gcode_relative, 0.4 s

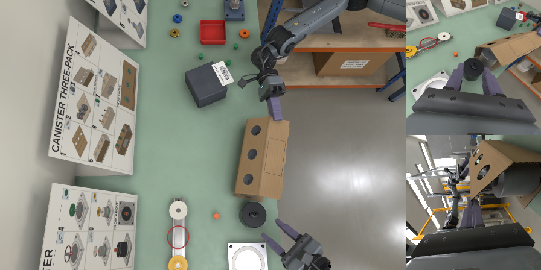R 508 -37 121, -25 97 -5, 14 -1 -99, 1. L 511 305 136, 61 -54 -57, -66 -75 0, 44. Base. Camera 720 333 954, 1 -32 -95, -99 -11 3

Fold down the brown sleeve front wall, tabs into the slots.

T1 G91 G1 X-6.6 Y0.2 Z-13.7 A-1.3 B-16.4 C0.1 S0.0
